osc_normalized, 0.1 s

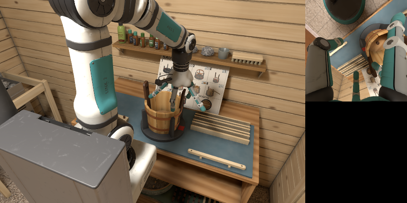R 412 -105 303, 0 1 -100, 100 -2 0, 98, tips 0 -62 147, 109 -35 133, 32 45 147, -32 44 147, -113 -37 129. Base. Camera -260 -272 819, 73 31 -61, 38 -92 -1

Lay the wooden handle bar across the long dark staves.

[-0.015, -0.102, -0.051, 0.000, 0.000, 0.000, 0.00, 0.000, 0.016, 0.000, 0.000, 0.000, 0.000, -0.013, -0.017, 0.000, 0.013, -0.017, 0.000, 0.000, 0.000, 0.000, 0.000, 0.000, 0.000]
